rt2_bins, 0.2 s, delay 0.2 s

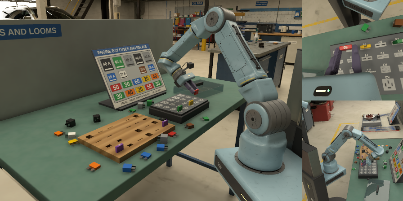R 194 -363 104, -51 59 -63, 75 66 0, 28. Base. Camera 576 676 429, -16 -93 -33, -99 17 0

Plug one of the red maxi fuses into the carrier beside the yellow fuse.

0 128 129 127 128 128 128 187 128 128 128
